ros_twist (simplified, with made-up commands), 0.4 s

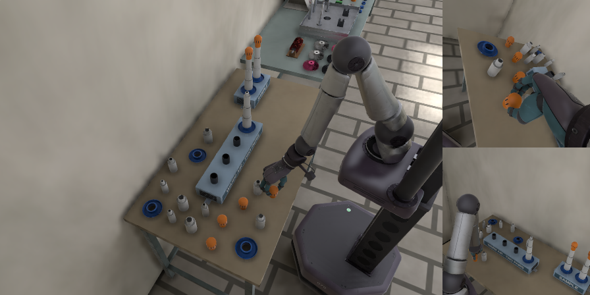R 322 290 835, 0 0 -100, 55 84 0, 28, tips 15 24 124, 25 67 125, 5 67 125, -10 40 60, -21 40 54. Base. Camera 15 886 1884, 44 -47 -77, -77 -64 -6

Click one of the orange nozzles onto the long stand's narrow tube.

twist: {linear: {x: 0.129, y: -0.096, z: 0.176}, angular: {x: -0.01, y: -0.01, z: -0.56}}
gripper: {position: 0.014}
thumb: {thumb_x: 0.000, thumb_y: 0.000, thumb_z: 0.000}
index: {index_x: 0.000, index_y: 0.000, index_z: 0.000}
middle: {middle_x: 0.000, middle_y: 0.000, middle_z: 0.000}
ring: {ring_x: 0.000, ring_y: 0.003, ring_z: -0.007}
little: {little_x: -0.001, little_y: 0.002, little_z: -0.006}
cmd_vel: {linear: {x: 0.000, y: 0.000}, angular: {z: 0.000}}
